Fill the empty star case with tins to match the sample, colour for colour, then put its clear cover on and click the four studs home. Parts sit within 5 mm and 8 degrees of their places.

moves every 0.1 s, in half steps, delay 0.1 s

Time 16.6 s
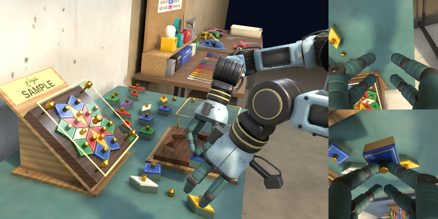C521 R533601440475591466580500441009t518488631i519513631m481508629r481491629e575558532 L526588376465591523446500416021t519519631i519481631m481481631r481519631e608532320

R576492615500462500500
R579498619500460498500
R579502619500460498500
R576506613502460498500
R561528590502468498500
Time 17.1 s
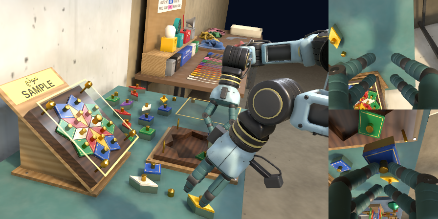C521 R549596464484590460594501465009t518488631i519513631m481508629r481491629e591554555 L526588376465591523446500416021t519519631i519481631m481481631r481519631e608532320

R543550561502478498500
R523564534
R511562516
R503544505500498500500
hold
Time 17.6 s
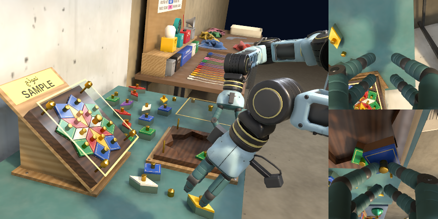C521 R557605477491591458598500480009t518488631i519513631m481508629r481491629e604553563 L526588376465591522446500416021t519519631i519481631m481481631r481519631e608532320

hold
hold
hold
R500500502502500500500
R498502502504502499500
R498504502
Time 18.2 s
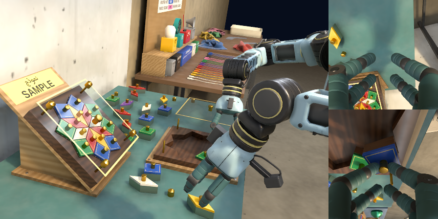C521 R557608477491591458598500480009t518488631i519513631m481508629r481491629e605554563 L526588376465591522446500416021t519519631i519481631m481481631r481519631e608532320

R500504502
R502508502
R502512502
R502520502
R502528500
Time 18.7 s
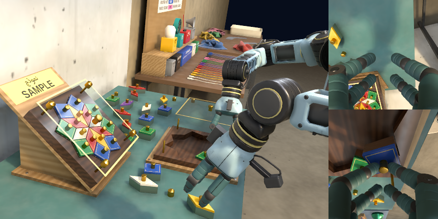C521 R557609477491591460598500479009t518488631i519513631m481508629r481491629e604554563 L526588376465591522446500416021t519519631i519481631m481481631r481519631e608532320

R504530497
R505526495
R505518495
R504514497t500502499i500496498
Rt500501500i500499500
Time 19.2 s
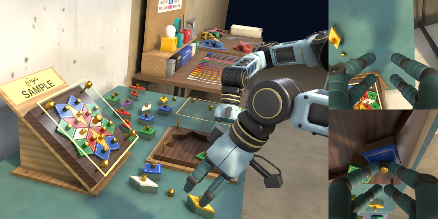C521 R557615477492591460598500479009t518488631i519513631m481508629r481491629e604556562 L526588376465591522446500416021t519519631i519481631m481481631r481519631e608532320

Rt500499500i500501500m500501500r500499500
R502500502t500497500i500503500m500504500r500496500
Rt500495500i500505500m500506500r500494500
hold
Rt500496500i500502500m500505501r500495501
